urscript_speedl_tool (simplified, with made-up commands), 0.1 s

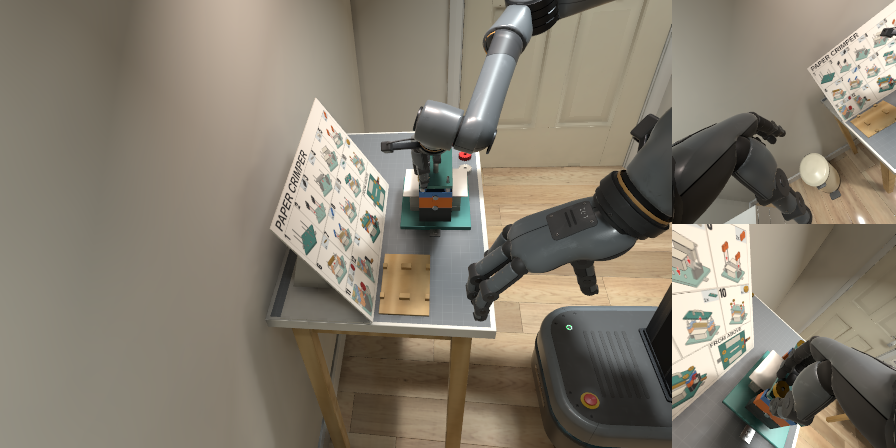R 97 664 813, -1 100 0, 4 0 100, 29, tips 16 23 124, 26 69 125, 6 68 124, -13 42 58. L 160 450 336, 0 100 0, 100 0 -9, 96, tips 17 13 122, 29 -106 123, 6 -107 125, -18 -107 121. Base. Camera 1609, -9 69 72, 99 14 0

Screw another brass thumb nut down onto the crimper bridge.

right: speedl(in_tool([0.000, 0.000, 0.000, 0.00, 0.00, 0.00]), a=5)
right: rq_move(174)
right: set_thumb([0.000, 0.000, 0.000])
right: set_index([0.000, 0.000, 0.000])
right: set_middle([0.000, 0.000, 0.000])
right: set_ring([0.001, -0.017, 0.006])
left: speedl(in_tool([0.000, 0.000, 0.000, 0.00, 0.00, 0.00]), a=5)
left: rq_move(0)
left: set_thumb([0.000, 0.000, 0.000])
left: set_index([0.000, 0.000, 0.000])
left: set_middle([0.000, 0.000, 0.000])
left: set_ring([0.000, 0.000, 0.000])
set_base([0.000, 0.000, 0.00])
